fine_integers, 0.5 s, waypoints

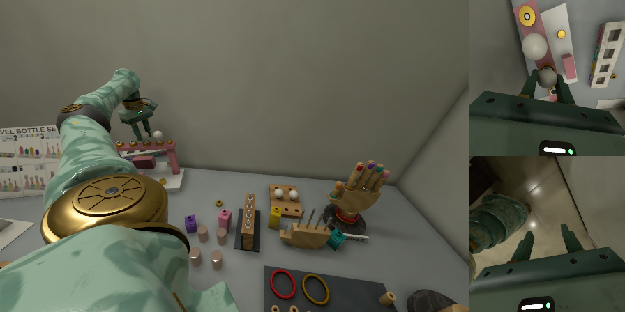R 331 -377 144, -1 0 -100, 51 -86 0, 54. L 137 814 238, 0 -1 -100, -85 -52 0, 34. Base. Head 58 34. Camera 124 76 564, 44 70 -56, 85 -53 0
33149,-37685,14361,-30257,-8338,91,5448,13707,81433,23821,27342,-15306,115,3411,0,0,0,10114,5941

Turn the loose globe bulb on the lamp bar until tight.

33212,-37715,14415,-30249,-8373,126,5448,13660,81408,23831,27041,-15823,107,5011,27,-26,-3,10085,5946
